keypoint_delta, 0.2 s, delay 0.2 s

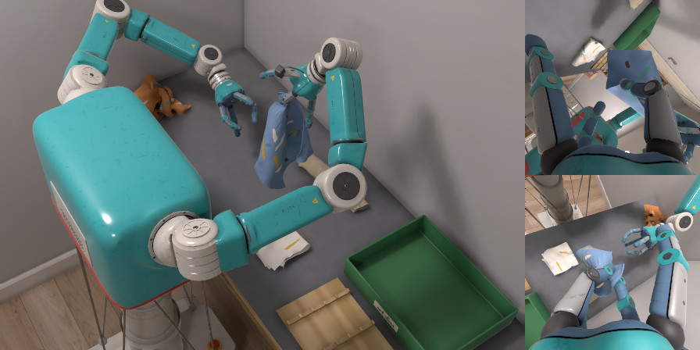R 73 1075 1163, -53 82 23, 50 9 86, 0, tips 0 -4 124, 76 0 122, 0 5 128, -85 0 118. L -21 1284 1292, 52 38 -77, 83 0 56, 36, tips 0 24 123, 95 0 110, 0 -24 123, -96 0 108. Base. Camera 1484, 1 76 65, 100 -2 0

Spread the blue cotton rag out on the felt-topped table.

R509500516494499470490500481t500519487i500500500m500466478r499500500 L500502494504497502497497497t500501500i502500498m500500500r499500500 B500500500
